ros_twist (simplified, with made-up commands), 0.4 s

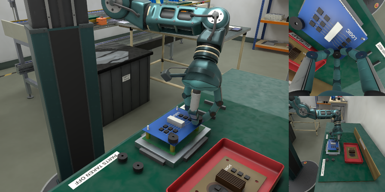R 464 180 84, 0 0 -100, -49 87 0, 23, tips 0 -19 153, 17 10 152, -18 10 152. Base. Camera 849 -243 428, -75 49 -46, 55 84 0

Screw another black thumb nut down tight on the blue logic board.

twist: {linear: {x: 0.001, y: 0.001, z: -0.001}, angular: {x: 0.00, y: 0.00, z: -0.38}}
gripper: {position: 0.003}
thumb: {thumb_x: 0.000, thumb_y: 0.048, thumb_z: -0.027}
index: {index_x: -0.057, index_y: -0.035, index_z: -0.038}
middle: {middle_x: 0.057, middle_y: -0.035, middle_z: -0.037}
cmd_vel: {linear: {x: 0.000, y: 0.000}, angular: {z: 0.000}}
